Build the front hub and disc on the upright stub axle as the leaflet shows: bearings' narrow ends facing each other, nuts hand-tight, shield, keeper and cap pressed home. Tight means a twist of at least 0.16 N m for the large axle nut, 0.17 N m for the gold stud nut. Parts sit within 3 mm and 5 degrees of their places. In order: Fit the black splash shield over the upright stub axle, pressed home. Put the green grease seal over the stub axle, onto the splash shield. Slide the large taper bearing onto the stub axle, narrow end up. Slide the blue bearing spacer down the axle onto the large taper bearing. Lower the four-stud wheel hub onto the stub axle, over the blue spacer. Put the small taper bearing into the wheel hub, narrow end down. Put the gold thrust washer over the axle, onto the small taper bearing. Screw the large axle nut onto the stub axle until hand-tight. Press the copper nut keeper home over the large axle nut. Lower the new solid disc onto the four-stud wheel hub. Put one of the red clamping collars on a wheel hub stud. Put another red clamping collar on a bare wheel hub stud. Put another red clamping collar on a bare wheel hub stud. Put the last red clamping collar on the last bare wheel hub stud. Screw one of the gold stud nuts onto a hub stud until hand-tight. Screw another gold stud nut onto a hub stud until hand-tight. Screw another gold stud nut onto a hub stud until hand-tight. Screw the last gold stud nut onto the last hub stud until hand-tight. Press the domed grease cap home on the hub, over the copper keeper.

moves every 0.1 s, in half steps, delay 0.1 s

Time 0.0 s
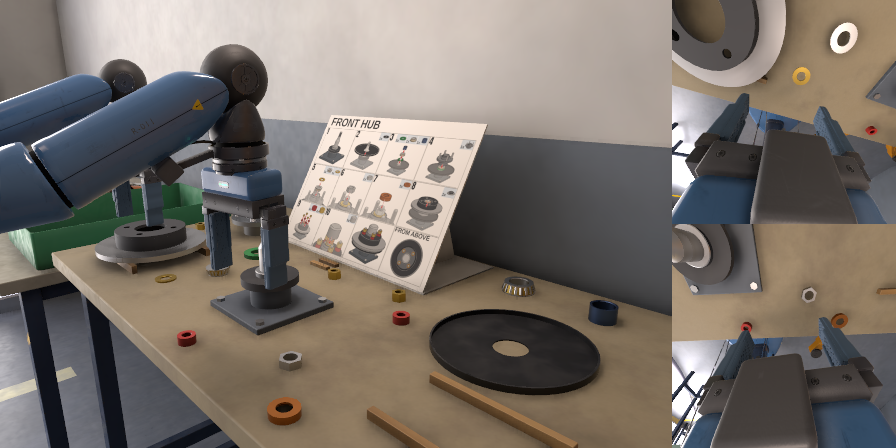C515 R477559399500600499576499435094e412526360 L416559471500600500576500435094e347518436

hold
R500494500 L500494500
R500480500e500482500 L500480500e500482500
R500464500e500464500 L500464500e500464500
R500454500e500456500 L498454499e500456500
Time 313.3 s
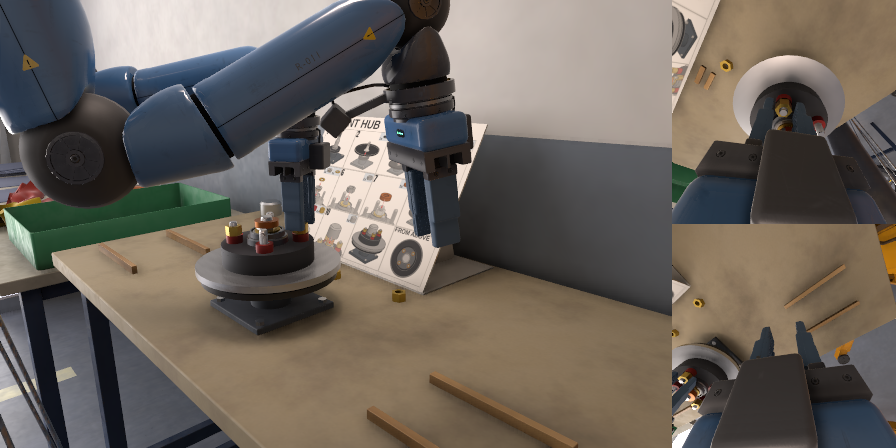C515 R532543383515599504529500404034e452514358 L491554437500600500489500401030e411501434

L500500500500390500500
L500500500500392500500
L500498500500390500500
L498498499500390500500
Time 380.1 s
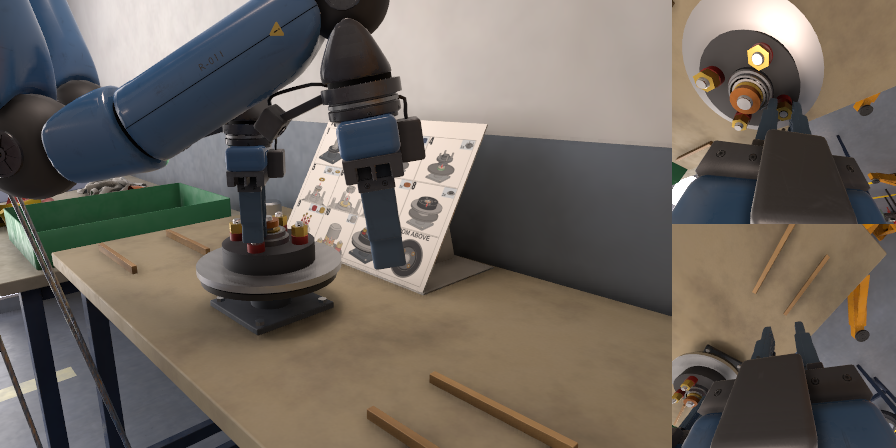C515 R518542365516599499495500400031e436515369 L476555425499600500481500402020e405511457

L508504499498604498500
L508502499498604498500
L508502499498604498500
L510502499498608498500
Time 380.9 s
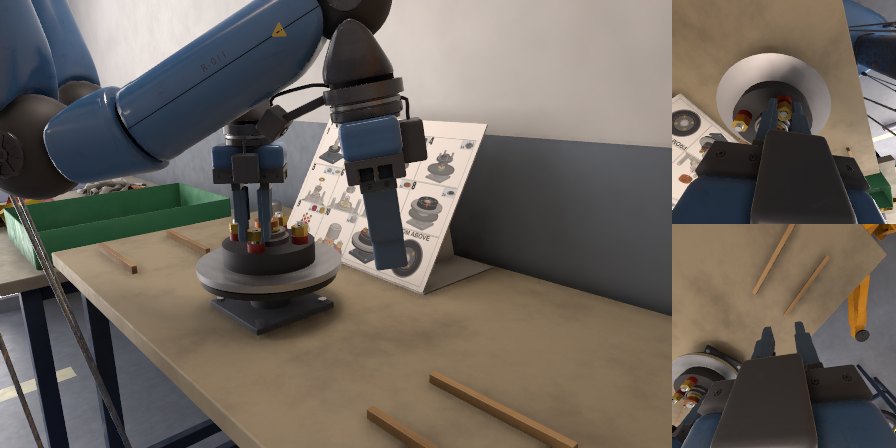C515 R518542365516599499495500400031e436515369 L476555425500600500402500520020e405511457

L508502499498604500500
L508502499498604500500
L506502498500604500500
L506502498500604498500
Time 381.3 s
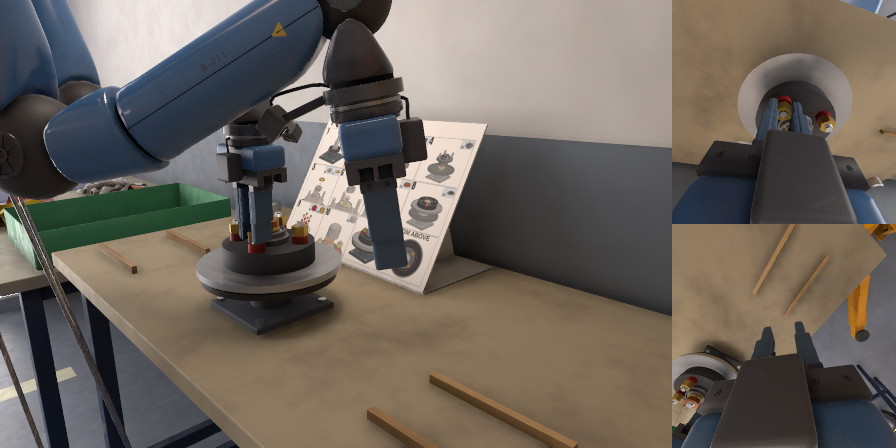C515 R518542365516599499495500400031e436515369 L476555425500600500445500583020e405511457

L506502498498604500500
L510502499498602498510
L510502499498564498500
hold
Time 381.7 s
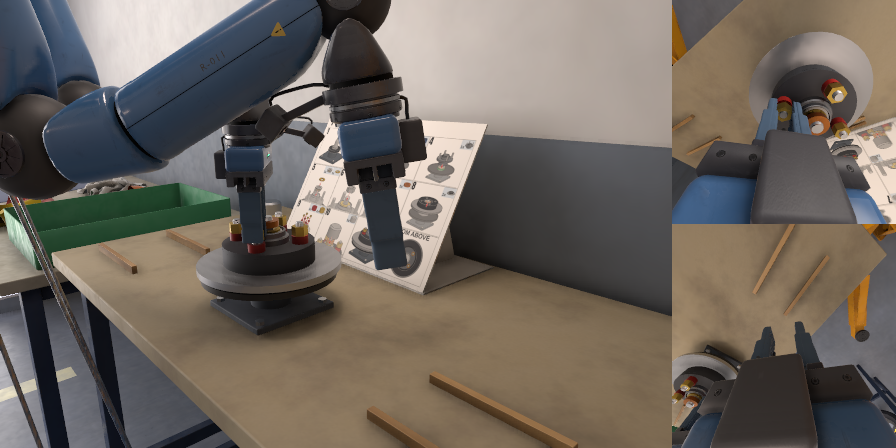C515 R518542365516599499495500400031e436515369 L476555425500600501513499599020e405511457

L510502499498504498500
hold
hold
hold
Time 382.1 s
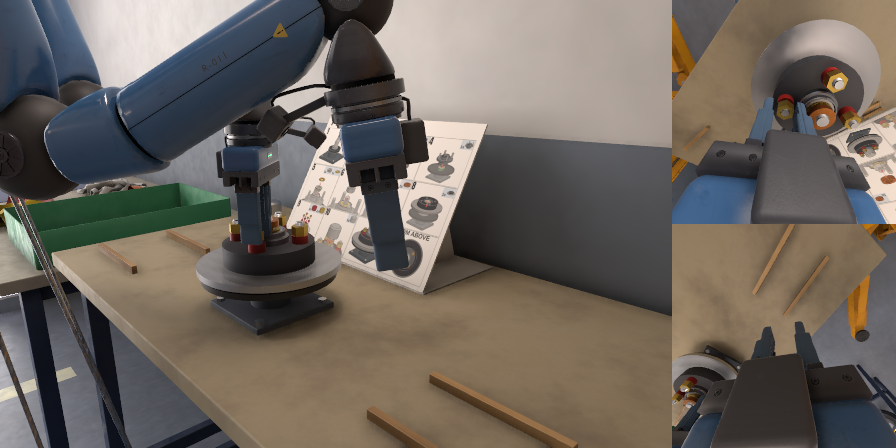C515 R519543364516599499495500400031e436515369 L476555424500600500518500598030e405511457

hold
L502500504
L502496504500494500500
L502496504500456500500
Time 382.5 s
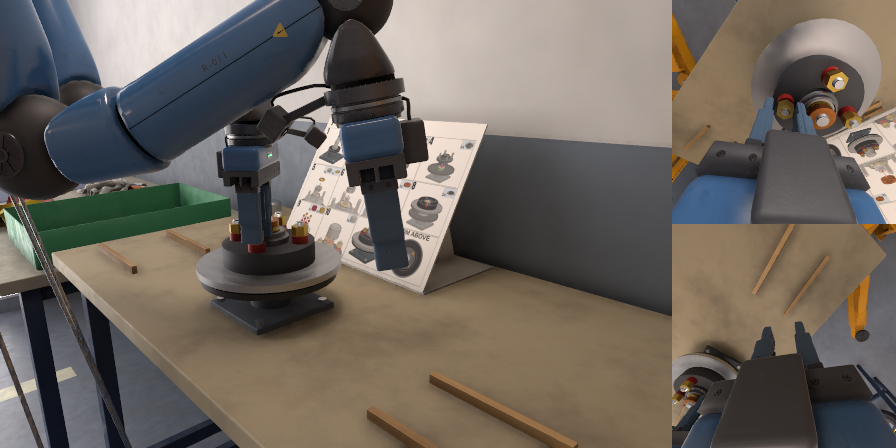C515 R519542364516599499495500400031e436515369 L476555424500600500518500598030e405511457

L502496504500416500500
L500498502500398500500
L498498500500396500500
L498500498500394500500
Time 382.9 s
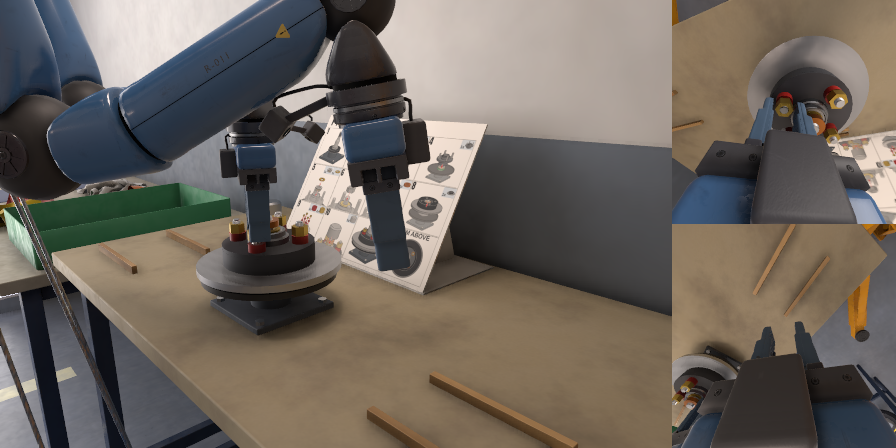C515 R519543365516599499495500400031e436515369 L477554425500600499466501594031e405511457

L500500498500394500500
L500500500500396500500
L500500502500396500500
L500500502500394500500
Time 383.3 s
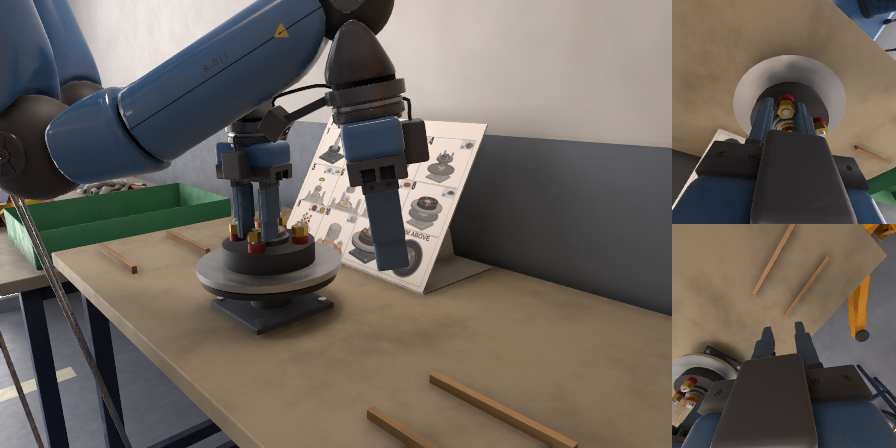C515 R519543365516599499495500400031e436515369 L477554425501600500405501531031e405511458

L500500500500394500500
L500500498500394500500
L500500498500394500500
L500500500500396502500
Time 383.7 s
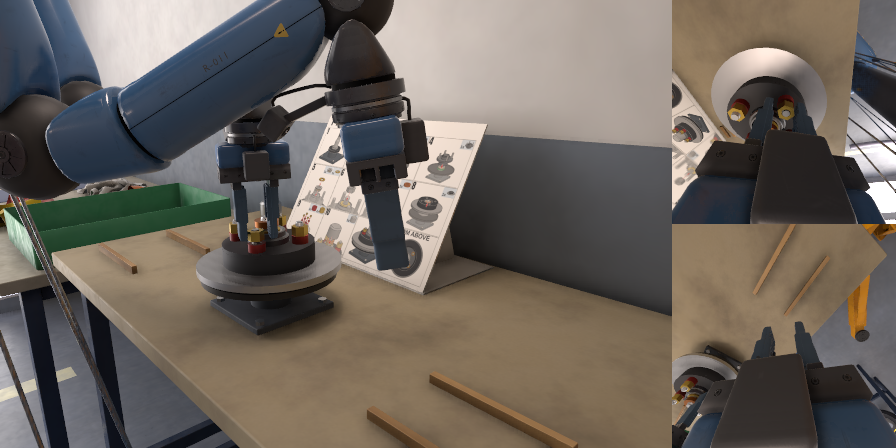C515 R519542365516599499495500400031e436515369 L477554425501600500412501452031e405511457

L500500500500396500500
L500498500500394500500
L498498500498394500500
L500500500498396500500
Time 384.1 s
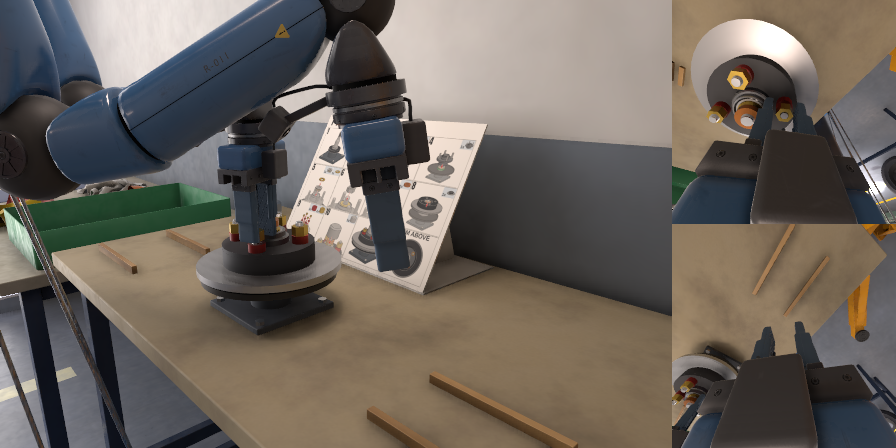C515 R519543365516599499495500400031e436515369 L477554425500600500473500404031e405511457

L500500500500396500500
L500500500500396500500
L500500500500394500500
L500500500500394500500
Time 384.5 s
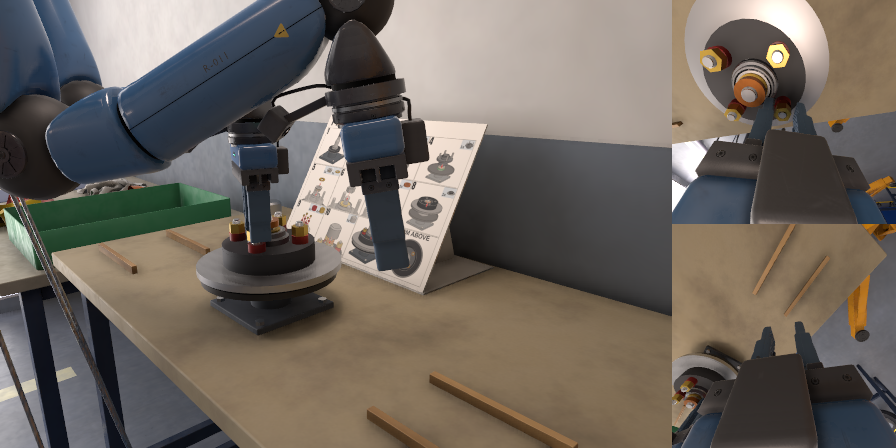C515 R519543365516599499495500400031e436515369 L477554425500600500551500414031e405511457

L500498500500396500500
L498498500498396500500
L498500500498394500500
L500500500500394500500
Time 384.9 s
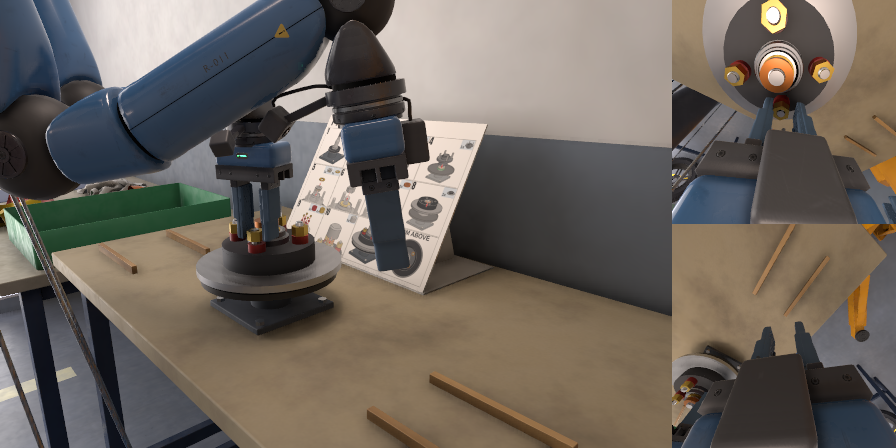C515 R519543365516599499495500400031e436515369 L477554425500600500594500467031e405511457

L500500500500402500500
L500500500500440500500
L500500500500480500500
hold
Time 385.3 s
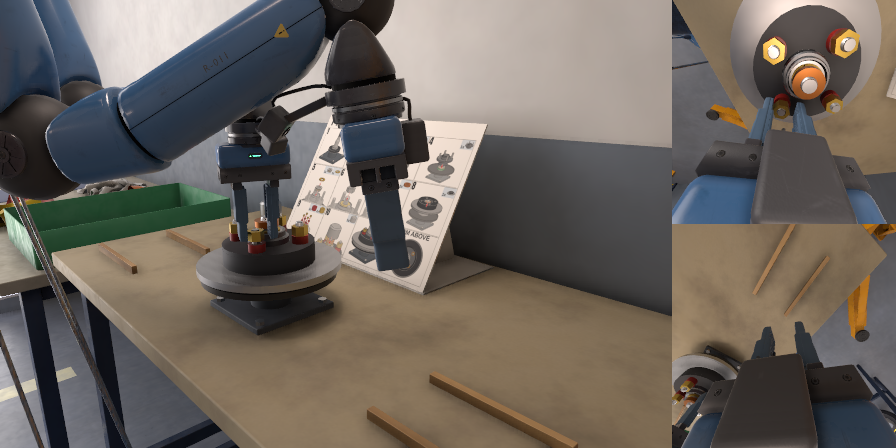C515 R519543365516599499495500400031e436515369 L477554425500600500594500533031e405511457

L500498500500500500469
hold
hold
hold
hold
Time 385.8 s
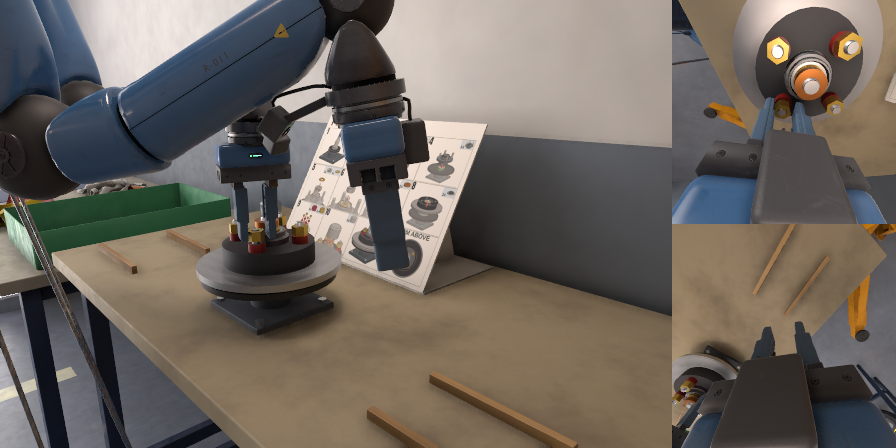C515 R519542365516599499495500400031e436515369 L476554424500600500594501534023e405511457

hold
hold
hold
L504500502500544498500
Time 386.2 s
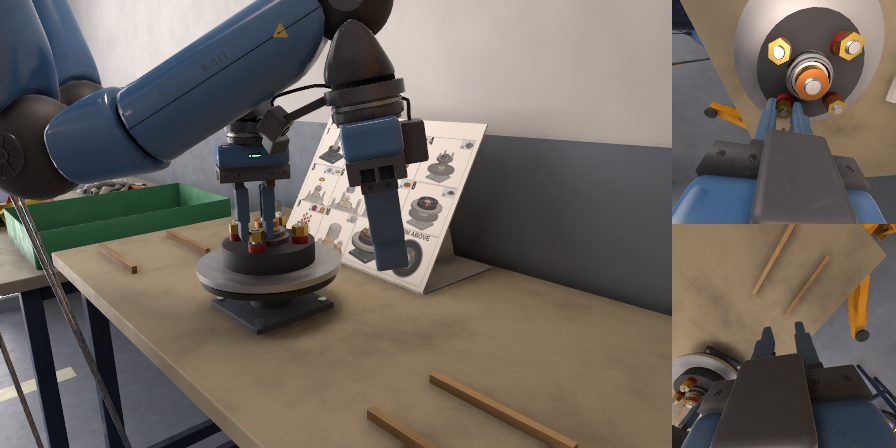C515 R519542365516599499495500400031e436515369 L476554424499600499594501534023e405511457

L504500502500590498500
L506500502500606498500
L506500502500606498500
L506500502500606498500
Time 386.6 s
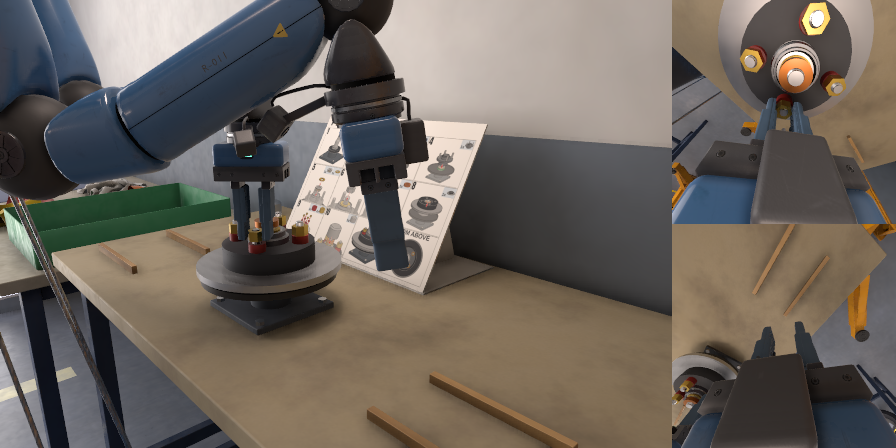C515 R519542364516599499495500400031e436515369 L476554424499600500598501481023e405511457

L506500502500606498500
L506500502500606498500
L506500502498606498500
L506500502498608498500
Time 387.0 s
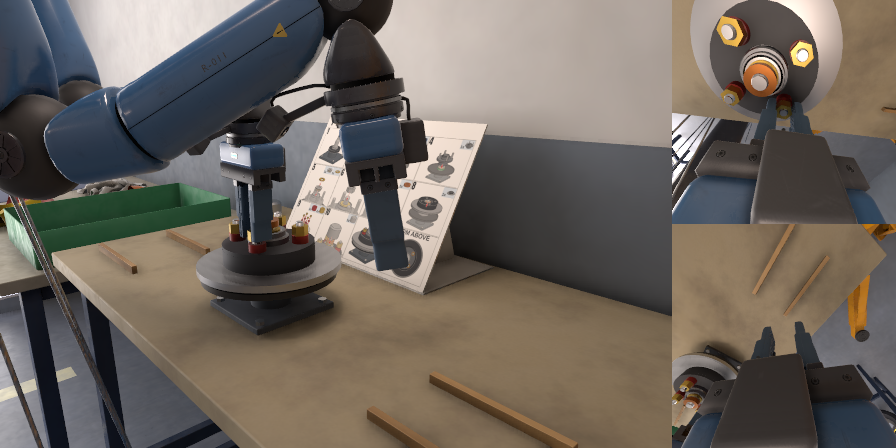C515 R519542365516599499495500400031e436515369 L476554424499600500546500411023e405511457

L506500500500608498500
L506498500500606498500
L506498500498606498500
L506498500500608498500
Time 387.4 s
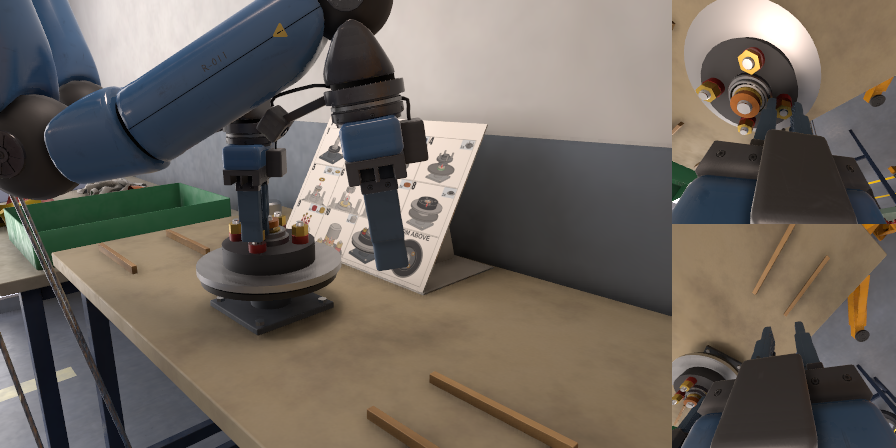C515 R519542365516599499495500400031e436515369 L476554425500600500468500405023e405511457

L506498500500608498500
L506498500500606500500
L506498500500606500500
L506498500500608498500
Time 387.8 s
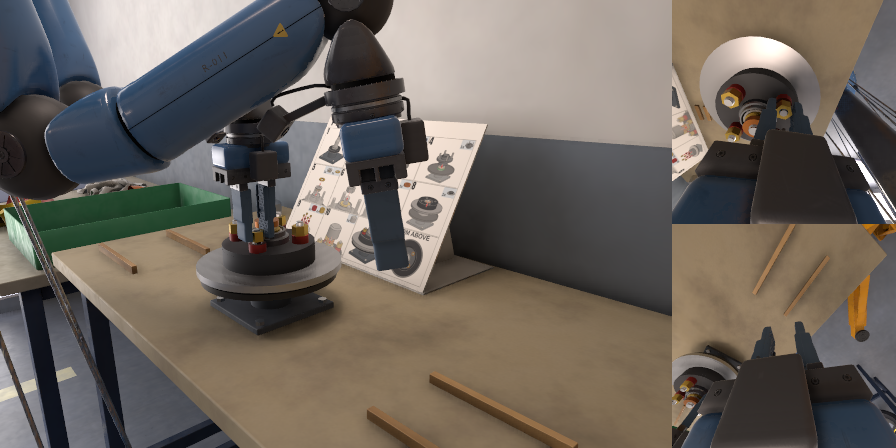C515 R519542365516599499495500400031e436515369 L476554425500600500409500458023e405511457

L504498500500606498500
L504498500500606500500
L504498500500608500500
L504498500500608500500
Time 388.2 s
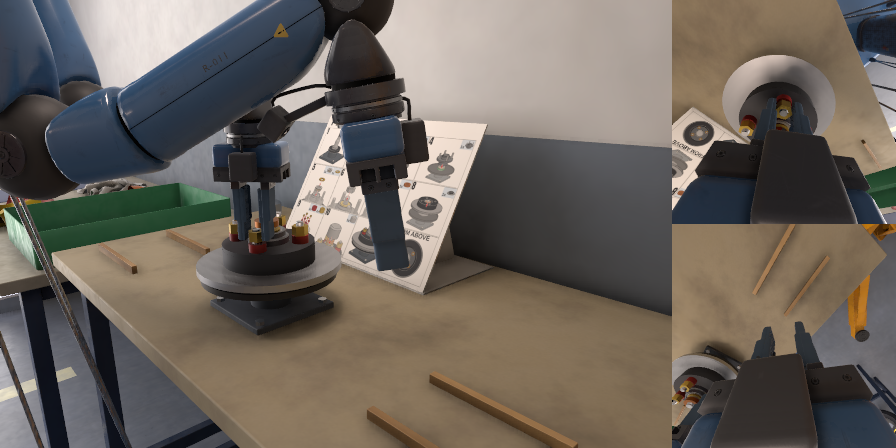C515 R519543365516599499495500400031e436515369 L476554425500600500407500536023e405511457

L504498500500606500500
L504498500500606500500
L504498500500608500500
L504498500500608500500
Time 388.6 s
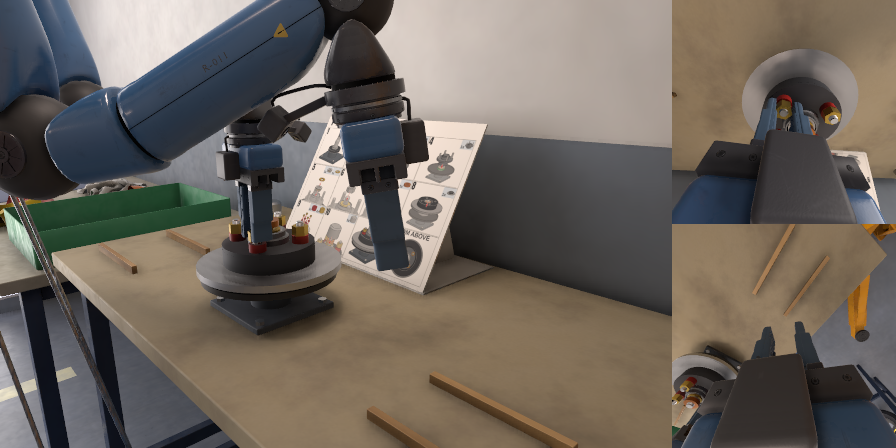C515 R519542365516599499495500400031e436515369 L476554425500600500462500592023e405511457

L504498500500600498510
L504498500500562498508
hold
L504498502500504500500
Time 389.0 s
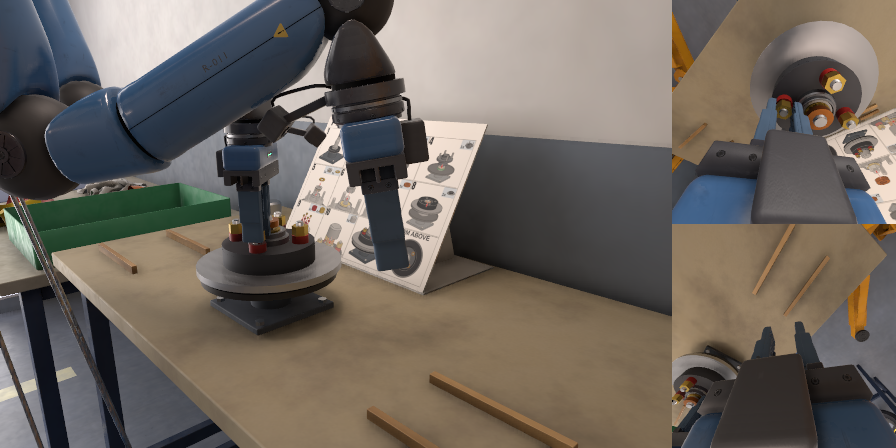C515 R519542365516599499495500400031e436515369 L476554425500600500517500599023e405511457

hold
L498498500
hold
hold
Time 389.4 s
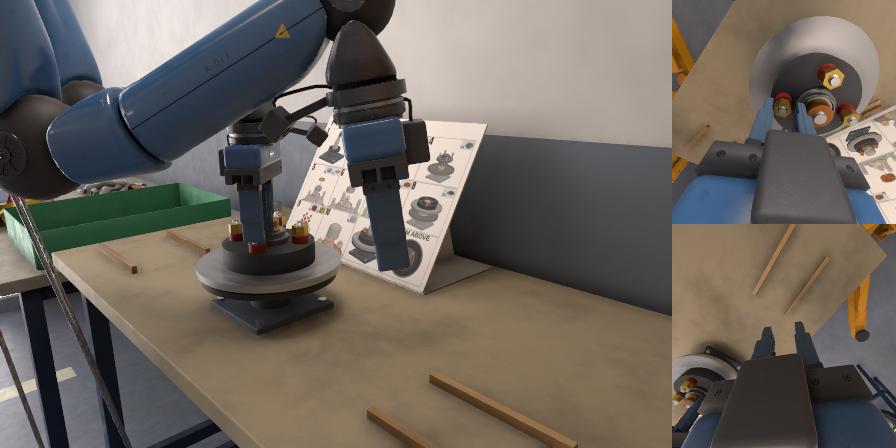C515 R519543365516599499495500400031e436515369 L477554425500600500519500598031e405511457

L500500500
hold
L498500498
L496498498500492500500
L498498498500456500500
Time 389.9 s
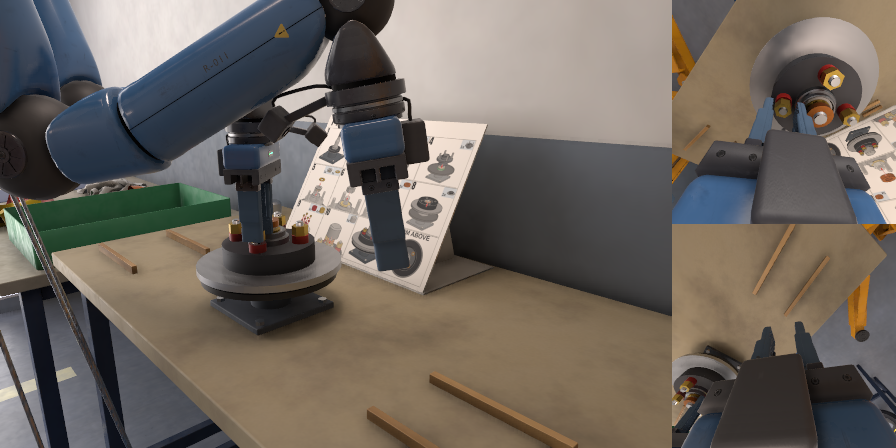C515 R519543365516599499495500400031e436515369 L477554425500600500519500598031e405511457

L500498500500416500500
L500498500500398500500
L500500500500394500500
L500500500500396500500
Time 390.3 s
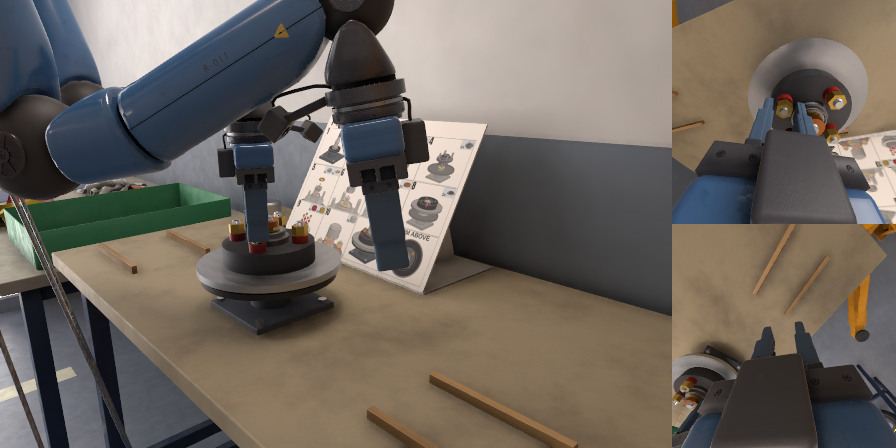C515 R519543365516599499495500400031e436515369 L476554424500600500466500594031e405511457

L498500500500396500500
L498500500500394500500
L500500500500394500500
L500498500500394500500
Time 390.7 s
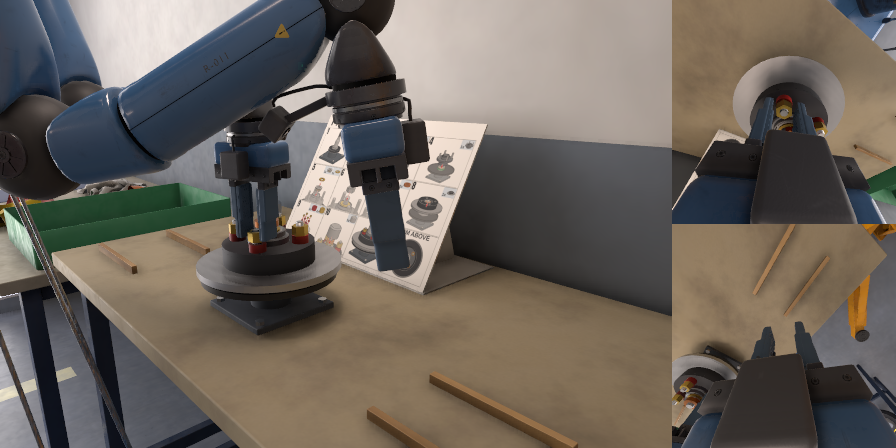C515 R519543365516599499495500400031e436515369 L476554424500600500405500531031e405511457

L500498500500396500500
L500500500500396500500
L500500500500394500500
L500500500500394500500
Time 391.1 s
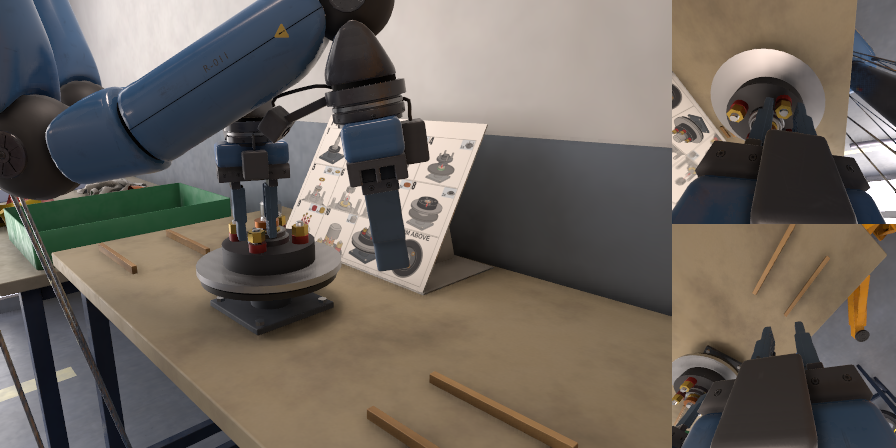C515 R519543365516599499495500400031e436515369 L476554424500600500407500462031e405511457

L500500500500396500500
L500498500500396500500
L500498500500394500500
L498500500498394500500
